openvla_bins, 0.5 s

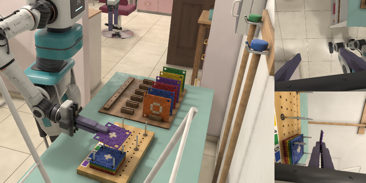R -116 140 1071, 92 30 -26, 10 -81 -58, 5. L -149 -408 1885, -6 88 48, -17 46 -87, 128. Base. Camera 775, 6 -88 -48

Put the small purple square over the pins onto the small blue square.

116 156 121 108 115 110 1 128 128 128 128 128 128 255 128 128 128
